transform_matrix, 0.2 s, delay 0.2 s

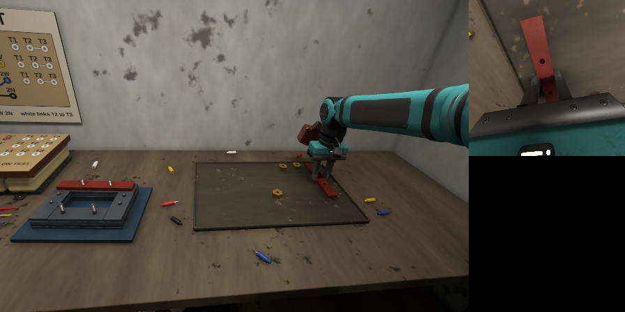R 763 166 32, 0 -1 -100, -24 97 -1, 30. Camera 53 405 465, 87 6 -48, 11 -99 7
matrix: -0.970 -0.242 0.003 0.763 -0.242 0.970 -0.007 0.166 -0.001 -0.008 -1.000 0.032; gripper: 0.030

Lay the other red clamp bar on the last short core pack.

matrix: -0.936 -0.351 0.010 0.737 -0.351 0.936 -0.010 0.216 -0.006 -0.013 -1.000 0.111; gripper: 0.000
